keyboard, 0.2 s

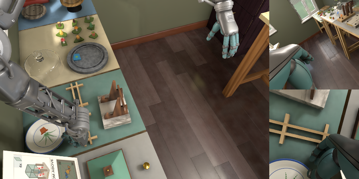R -283 787 303, -80 59 3, 59 81 -1, 19, tips 15 30 125, 24 64 125, 6 64 126, -10 40 67. L 330 569 604, -4 100 -9, -35 7 93, 96, tips 15 12 123, 21 -106 124, 4 -106 125, -13 -107 122. Base. Camera 837, -1 82 57, 100 1 0

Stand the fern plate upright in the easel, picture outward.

R> a5 f4 s2 k1 x1
